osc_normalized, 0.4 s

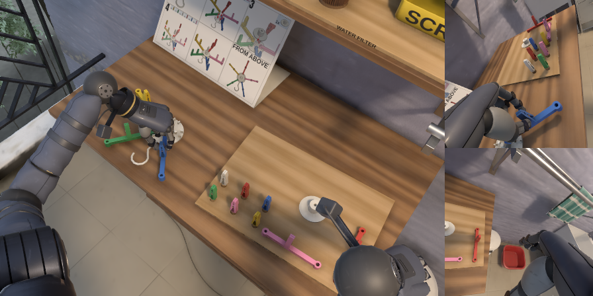R 561 29 282, 0 0 -100, 100 0 0, 96, tips 15 -12 123, 21 106 124, 4 106 125, -13 107 122, -28 104 102. L 358 547 82, 7 -3 -100, -90 42 -8, 0, tips 21 -35 125, 22 -62 126, 6 -38 69, -10 -40 66, -21 -39 60. Camera 226 -43 957, 26 49 -83, 91 -40 4

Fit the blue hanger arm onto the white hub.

[0.000, 0.000, 0.000, 0.000, 0.000, 0.000, -1.00, 0.000, 0.000, 0.000, 0.000, 0.000, 0.000, 0.000, 0.000, 0.000, 0.000, 0.000, 0.000, 0.000, 0.000, 0.000, -0.006, 0.003, -0.062, 0.020, 0.002, -0.014, 1.00, 0.000, 0.000, 0.000, 0.000, 0.000, 0.000, 0.000, 0.000, 0.000, 0.000, 0.000, 0.000, 0.000, 0.000, 0.000]
